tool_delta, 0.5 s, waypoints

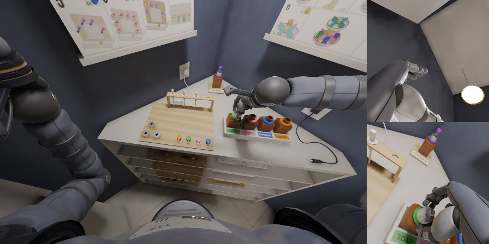R 231 401 368, -1 100 0, 20 1 98, 39, tips 15 20 125, 24 73 126, 6 73 125, -10 40 66, -21 39 60. L -232 -43 208, 62 -70 35, 67 71 23, 96, tips 15 12 123, 21 -106 124, 4 -106 125, -13 -107 122, -28 -104 102. Camera 1392, 0 78 62, 100 0 0

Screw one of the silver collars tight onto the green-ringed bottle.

R499501500500501408485t500508500i500491500m500493500r500500500l500500500 L500500500500500500500
